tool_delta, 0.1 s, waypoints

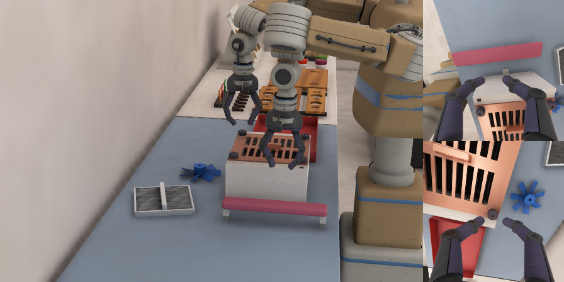R 93 627 1881, 0 100 0, -100 0 -4, 33, tips 0 -25 146, 0 25 147. L 181 637 1567, 0 100 0, -97 -1 25, 32, tips 0 25 146, 0 -24 147. Base. Camera 1576, 0 35 94, 100 0 0

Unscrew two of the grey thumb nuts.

R500500500500500499501t500500500i500500500 L474491490500500598501t500500500i500499500 B500500500
